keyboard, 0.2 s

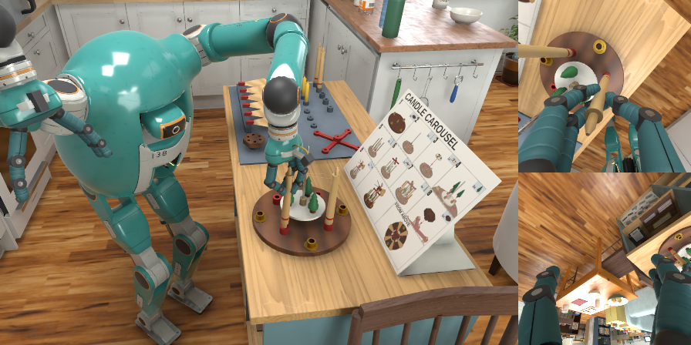R -320 389 529, 28 94 -20, 58 0 82, 126, tips 0 -75 146, 12 74 147, -12 74 147. L 64 567 703, 8 100 2, -80 7 -60, 0, tips 0 7 144, 12 -14 146, -12 -1 145. Base. Camera 728, 0 60 80, 100 -1 0

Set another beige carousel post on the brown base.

L> a1 f5
